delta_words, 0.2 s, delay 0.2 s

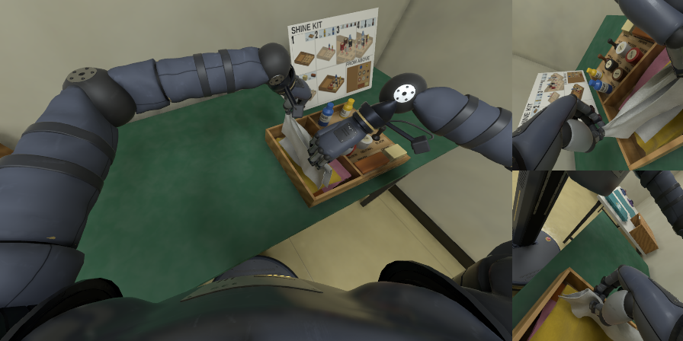R 181 413 287, -7 99 15, -90 0 -43, 1, tips 16 41 123, 21 56 125, 5 56 125, -13 51 122, -27 52 110. L 105 382 465, -14 94 30, -90 0 -43, 0, tips 16 -45 122, 22 -57 126, 4 -55 124, -13 -51 122, -28 -53 109. Base. Head -3 57. Camera 527, 0 84 54, 100 0 0

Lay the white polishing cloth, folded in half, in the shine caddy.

R left 3 near 3 tipnear 3 tipright 1 close 1t502517493i499489496m500494497r500499500l500501500 L left 7 down 13 near 3 tipnear 3 tipright 1t502486494i499513495m501504498r500500500l500500500 B500500500 E499499
